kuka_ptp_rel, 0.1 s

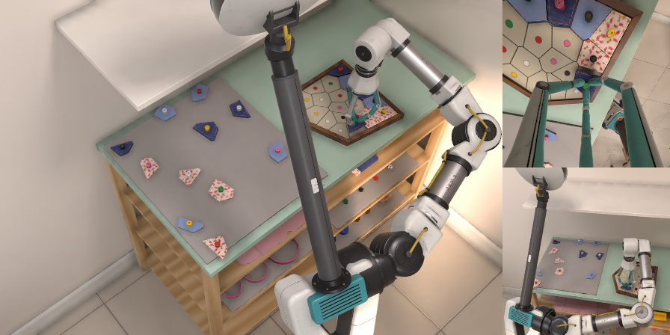R joints 153 66 -96 89 -78 113 26, 627 -380 53, 0 0 -100, -100 3 0, 10, tips 0 -10 199, 10 6 199, -11 6 199. Torso joints 15. Base. Camera -278 423 1445, 52 -26 -81, -45 -89 0

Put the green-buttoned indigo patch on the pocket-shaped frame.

PTP_REL {A1 -0.43, A2 0.26, A3 -0.04, A4 0.43, A5 -0.16, A6 -0.46, A7 0.10}
GRIP(0.0)
